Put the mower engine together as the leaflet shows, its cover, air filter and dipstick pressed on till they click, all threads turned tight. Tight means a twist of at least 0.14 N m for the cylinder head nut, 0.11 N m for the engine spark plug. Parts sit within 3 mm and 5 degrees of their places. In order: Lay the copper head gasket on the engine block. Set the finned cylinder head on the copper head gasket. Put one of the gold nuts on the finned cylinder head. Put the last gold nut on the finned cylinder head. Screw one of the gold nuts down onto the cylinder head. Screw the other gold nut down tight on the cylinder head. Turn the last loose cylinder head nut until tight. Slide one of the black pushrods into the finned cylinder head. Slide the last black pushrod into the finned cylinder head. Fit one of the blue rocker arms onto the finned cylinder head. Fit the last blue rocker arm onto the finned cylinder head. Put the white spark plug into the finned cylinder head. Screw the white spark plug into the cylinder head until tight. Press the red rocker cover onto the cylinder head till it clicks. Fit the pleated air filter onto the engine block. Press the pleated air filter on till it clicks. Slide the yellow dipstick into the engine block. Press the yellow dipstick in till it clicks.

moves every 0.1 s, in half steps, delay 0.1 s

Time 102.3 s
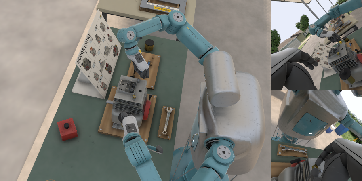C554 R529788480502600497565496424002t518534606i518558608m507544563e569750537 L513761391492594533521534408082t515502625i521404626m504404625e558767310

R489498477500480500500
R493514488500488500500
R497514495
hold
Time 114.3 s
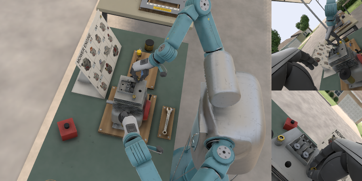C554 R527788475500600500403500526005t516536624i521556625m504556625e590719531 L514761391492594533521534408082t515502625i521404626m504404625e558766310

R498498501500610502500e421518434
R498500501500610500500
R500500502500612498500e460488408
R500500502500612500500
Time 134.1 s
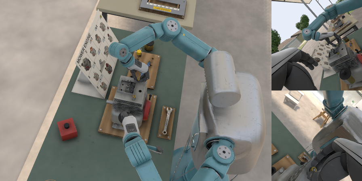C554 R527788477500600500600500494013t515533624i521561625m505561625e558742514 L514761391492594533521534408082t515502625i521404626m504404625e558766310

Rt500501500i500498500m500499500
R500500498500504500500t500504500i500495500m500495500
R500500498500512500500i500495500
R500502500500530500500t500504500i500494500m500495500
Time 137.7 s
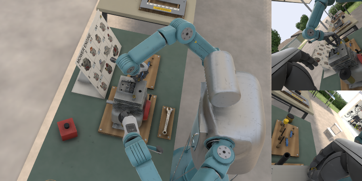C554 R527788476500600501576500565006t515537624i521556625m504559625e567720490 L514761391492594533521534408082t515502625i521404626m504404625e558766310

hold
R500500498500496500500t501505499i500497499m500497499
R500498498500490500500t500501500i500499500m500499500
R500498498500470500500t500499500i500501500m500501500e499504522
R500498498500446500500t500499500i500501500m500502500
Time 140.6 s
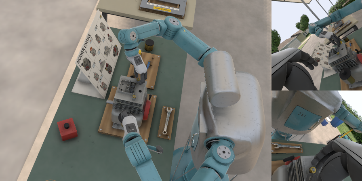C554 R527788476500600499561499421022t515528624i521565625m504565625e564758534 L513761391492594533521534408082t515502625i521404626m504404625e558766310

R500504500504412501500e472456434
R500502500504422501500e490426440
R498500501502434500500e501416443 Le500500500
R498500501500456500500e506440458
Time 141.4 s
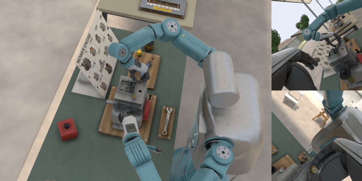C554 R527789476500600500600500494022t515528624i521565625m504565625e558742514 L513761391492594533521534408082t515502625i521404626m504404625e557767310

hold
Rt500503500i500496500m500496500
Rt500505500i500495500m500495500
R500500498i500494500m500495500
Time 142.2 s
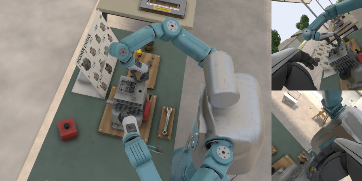C554 R527788476500600500600500491009t515534624i521558626m504558626e558742515 L514761391492594533521534408082t515502625i521404626m504404625e558767310

R500500500500538500500t500503499i499495499m500498499
R500500500500560500500t501507498i499492498m500498498e522494538
R500500502500586502500
R500502500500602502500t501508498m501497498e547508581
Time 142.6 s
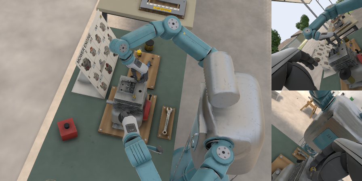C554 R527788476500600500593500464007t515535624i521557626m504557626e560742520 L513761391492594533521534408082t515502625i521404626m504404625e558767310

R500502500500610500500t501508497i500493497e550532592
R498500500500612500500t501509497m500495498
R500500500500612502500
R500500500498612501500m500495498e580482560
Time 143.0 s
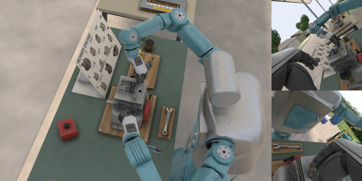C554 R528788476500600501540501408006t515535624i522556626m504558626e571745537 L514760391492594533521534408082t515502625i521404626m504404625e558766310

R498500500498612501500t502509497
R499500498500608502500e573454523
R498500500500600502500
R498500500498592501500e549432483
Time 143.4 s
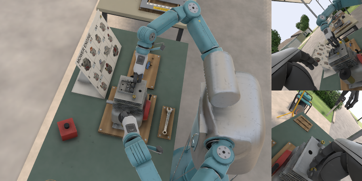C554 R528788476500600501460501408005t515535624i522554625m504558625e588739547 L514760391492594533521534409082t515502625i521404626m504404625e558766310

R498500500498586500500
R500500500500582500500t502507498i499497499e518444465
R500500500500582500500t502506498i499498499e496470472
R498500500500588500500t502507498i499497499e474484469
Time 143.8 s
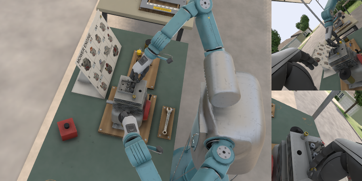C554 R528788475500600501413500451005t515536624i522554625m504558626e595725541 L514761391492594533521534409082t515502625i521404626m504404625e558766310

R498500500500596500500t502508498i499495498e454490460
R496500499500604500500t501508498i499494498e431500451
R498500500500608502500e421506442
R498500500498610501500
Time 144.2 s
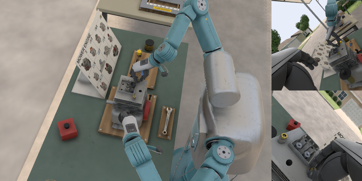C554 R527788475500600501402500519005t515536624i521555625m504557625e586723533 L514760391492594533521534408082t515502625i521404626m504404625e558766310

R498500500498612500500t501509497m500495497
R500500500500612500500
R500500502500612500500e461492413
R500500502500610500500
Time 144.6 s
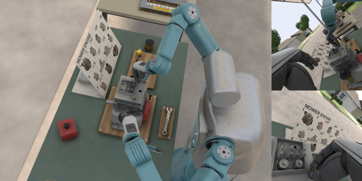C554 R527788475500600500448500585005t515536624i521555625m503558625e574721516 L513761391492594533521534408082t515502625i521404626m504404625e558766310

R500500500500610500500e473502430
R502500500500610500500
R502500500500610500500e475518459
R502502500498596500500e491500453
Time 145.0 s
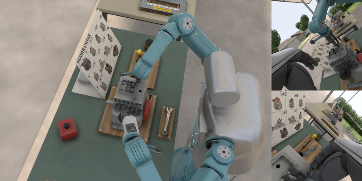C554 R527788476499600501528499596006t515536624i521555625m503559625e567722501 L513761391492594533521534408082t515502625i521404626m504404625e558766310

R502500499498576500500e511478437
R500500498498546501500e514480448
R499500498498518501500
hold
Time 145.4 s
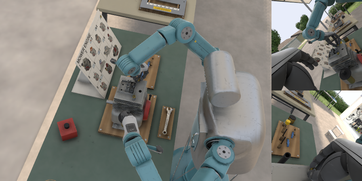C554 R527788476500600501575499566005t516536624i521555625m503558625e567720490 L514761391492594533521534408082t515502625i521404626m504404625e558766310

hold
R500498498498496501500t500507498
R500496498498488500500t500503499i500498499m500498499e502498511
R500496498500468500500t500499500i500501500m500501500e498502524
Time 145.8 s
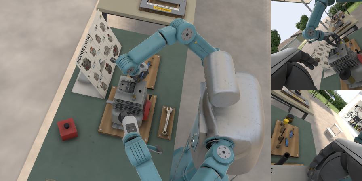C554 R527788476500600501575500566005t516536624i521555625m503557625e568720490 L513761391492594533521534408082t515502625i521404626m504404625e558766310

R500496498500442500500m500502500e503498531
R500496498498414500500t500498500i500501500m500503500
R499494498498394500500m500502500e523486551
R500496498498384500500e520496571
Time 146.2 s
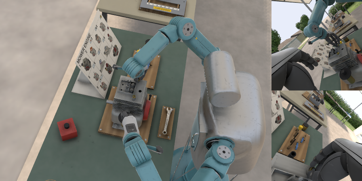C554 R527788476500600501543499590009t516535624i521558626m503559625e569719495 L513761391492594533521534408082t515502625i521404626m504404625e558766310

R500498500498384500500t500501500e521504585
R500498498500384502500i499498499
R500498498500384502500i500501499
R502500500500384500500t499499500i500503499
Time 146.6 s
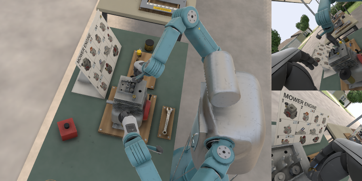C554 R527787475500600500458500591009t516535624i521558626m503560625e574719512 L514760391492594533521534409082t515502625i521404626m504404625e558766310

R501500502500384498500i500503500e545536605
R502500500500384498500m501501501
R502500500500384500500t500499501e546564599
R501502502500390500500
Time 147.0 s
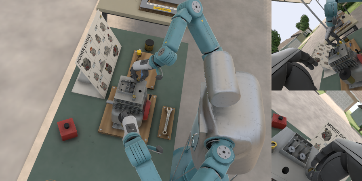C554 R527787475500600501403500526011t515534624i521561625m504560625e583727534 L514761391492594533521534409082t515502625i521404626m504404625e558766310

R501500502500396500500
R499500504500400498500
R500502502500402498500e491568529
R500502502500400500500e467586517
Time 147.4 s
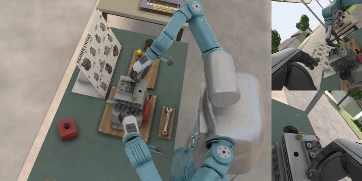C554 R528787476500600501414500449013t515533625i521561625m504561626e589741549 L514761391492594533521534409082t515502625i521404626m504404625e558766310

R499504504500394500500e449594500
R499506506500390500500
R500506502500386500500
R500506500500388500500
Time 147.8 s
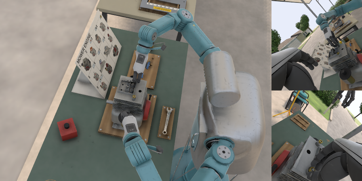C554 R528787476500600500474500403013t515533625i521561625m504561626e579758549 L513761391492594533521534408082t515502625i521404626m504404625e558766310

R498506500500408500500
R498504500502434500500e459500457
R500502500502466500500
hold
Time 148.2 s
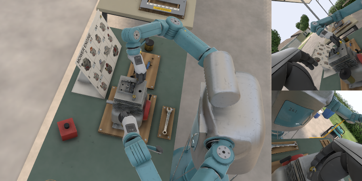C554 R527788476500600499541500409013t515533625i521561625m504561626e567761539 L513761391492594533521534408082t515502625i521404626m504404625e558766310

hold
R500500500502506500500t500502500m500498500
R500500498502514500500t500506500i500496501m500494500
R500500498500534500500
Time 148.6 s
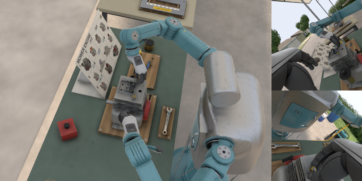C554 R527789476500600500543500410012t515533625i521561625m504561626e566761538 L513761391492594533521534408082t515502625i521404626m504404625e558766310

R500500500500558500500t500501500i500495500m500499500
R500502500500586500500t500506498i500498499m500498499e558488551
R500502500500606502500t501510497i500496498m500496498
R498502500500612502500t502513495i500495497m500494497
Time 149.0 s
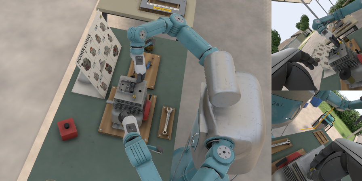C554 R528788476500600501503501400008t515535625i521557626m504559626e574760545 L514760391492594533521534408082t515502625i521404626m504404625e558766310

R498502500498608500500i499494498
R498500500498604500500t501512496e532464512
R499500498500604502500
R499500498500604502500t501511497
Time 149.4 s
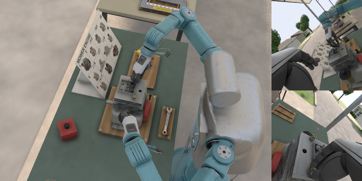C554 R528789476500600501430501428006t515537624i521557625m504558625e585754551 L514760391492594533521534408082t515502625i521404626m504404625e558766310

R496500499498606500500e474450463
R496500499498608500500
R498500500500612500500e450438426
R498500500500616502500
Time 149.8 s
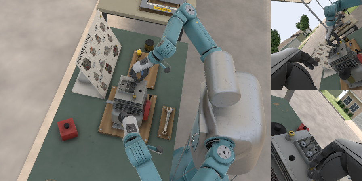C554 R528788475500600500400500499006t515536625i521557625m504558625e580743544 L514761391492594533521534408082t515502625i521404626m504404625e558766310

R498502500500618502500e450442400
R498502500500618500500e468432392
R498502501500616500500e485428388
R500502502500616500500e493442391
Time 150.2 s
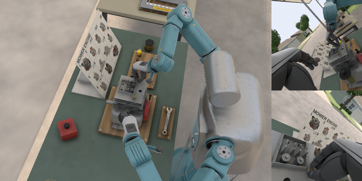C554 R527789475500600500435500576006t515536625i521557625m504559626e570730523 L513761391492594533521534408082t515502625i521404626m504404625e558766310

R500500502500618500500e487470407
R500500502500616500500
R500500502500616502500
R501502502500608500500e487502452
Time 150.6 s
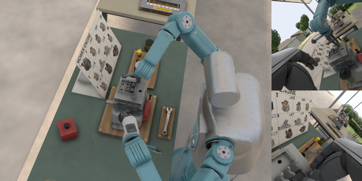C554 R527788476500600500517500599006t515536625i521556625m504559626e567723504 L513761391492594533521534408082t515502625i521404626m504404625e558766310

R502502500500588500500e510474430
R502500499500560502500e518470432
R500500498498530501500
hold
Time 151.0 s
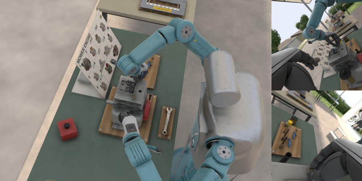C554 R527788476500600501574499568006t513536625i521556625m504558626e567720491 L513761391492594533521534408082t515502625i521404626m504404625e558766310

Rt505512496
R502502499500498500500
hold
Rt502507498i500497499m500496498
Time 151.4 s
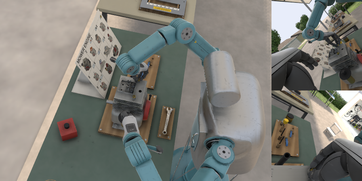C554 R527788476500600501576500564006t514536624i521556625m504559626e567720490 L513761391492594533521534408082t515502625i521404626m504404625e558766310

Rt499501500i500499500m500499500
Rt498499500i500501500m500501500
Rt499499500i500502500m500502500
Rt500498500i500502500m500503500
Rt500498500i500502500m500503500
Rt500492500i499507500m500507500
Rt501493499i499508499m500505499
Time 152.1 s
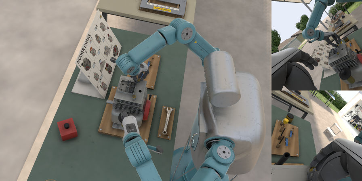C554 R527789476500600500576500565012t514533625i521560626m504562626e567720490 L514761391492594533521534408082t515502625i521404626m504404625e558766310

Ri500506500
Rt501495500i500502500
R498496500
R498482500i500499500
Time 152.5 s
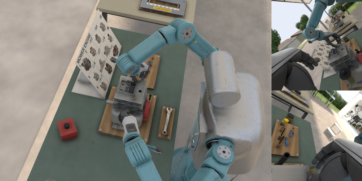C554 R527789476500600500576500565023t515529624i521567625m504567625e567720490 L514761391492594533521534408082t515502625i521404626m504404625e558766310

R500476498t500497501
Rt500499500
R500496500t500501500
hold
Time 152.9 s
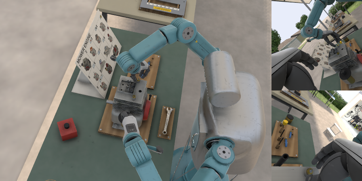C554 R527785476500600500576500565026t515525624i521566625m504567625e568719490 L514761391492594533521534408082t515502625i521404626m504404625e558766310

hold
R500500498500488500500t500501500i500499500e501500506
R499498496500474500500t500505499i500496499m500499500e499502514
R497496493500460500500t500501500i500499500e497506522
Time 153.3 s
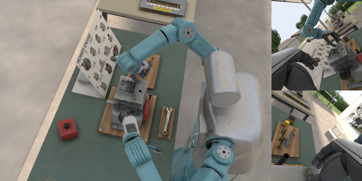C554 R527785476500600500572500570024t515527624i521566625m504567625e568719491 L514761391492594533521534408082t515502625i521404626m504404625e558766310

R498496491500450500500t500503500i500498500
R498496489500442500500t500499500i500502500
R498494489500438500500t500499500
R498494489500436500500
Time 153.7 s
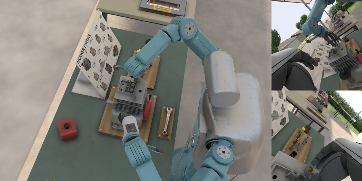C554 R526784474500600500540500592021t515529624i521564625m504566625e569719494 L513761391492594533521534408082t515502625i521404626m504404625e558767310

R496494489500438500500
R499494487500438500500e510494529
R499494487500438500500e505502540
R498494489500436500500
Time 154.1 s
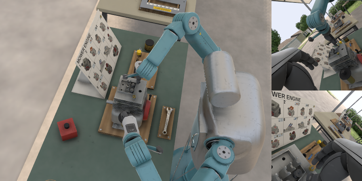C554 R526783471500600500493500600022t515528624i521566625m504566625e572716498 L514760391492594533521534409082t515502625i521404626m504404625e558766310

R496496489500436500500
R496494489500438500500
R498494489500438500500
R498494489500438500500
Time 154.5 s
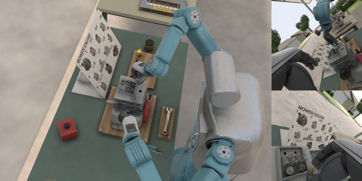C554 R525781469500600501448499585022t515528624i521566625m504566625e574717507 L514761391492594533521534409082t515502625i521404626m504404625e558766310

R498494489500438500500
R498496489498438500500e503528558
R498498489498436500500
R496498489500436500500
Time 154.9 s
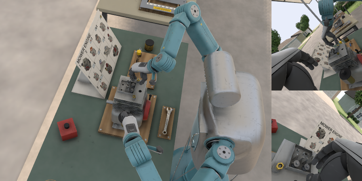C554 R525780466500600500414500552022t515528624i521566625m504566625e576720518 L514761391492594533521534409082t515502625i521404626m504404625e558766310

R497498487500438500500
R499500487500438500500
R498500491500436500500
R498502491500436498500e507532539
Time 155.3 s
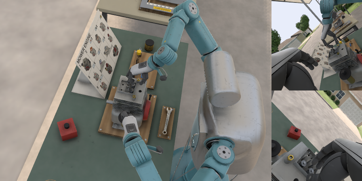C554 R524780464499600500400499506022t515528624i521566625m504566625e577726529 L514761391492594533521534409082t515502625i521404626m504404625e558766310

R496502489500438498500
R497502487500438500500
R498504489500436500500
R498504489500436500500
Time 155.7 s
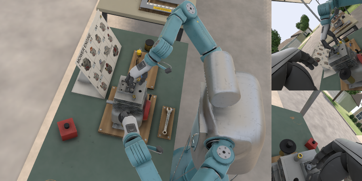C554 R524780461500600501408500460022t515528624i521566625m504566625e578734537 L514761391492594533521534409082t515502625i521404626m504404625e558766310

R496502489500436500500
R496502489500436500500e484534507
R496504489500436500500e480532499
R498504489500436500500e473532492
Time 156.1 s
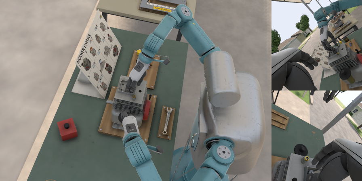C554 R523781459500600500437500422022t515528624i521566625m504566625e575742539 L513761391492594533521534408082t515502625i521404626m504404625e558766310

R498504489500436500500
R498504489500436500500
R496504489500436500500
R496504489502436500500
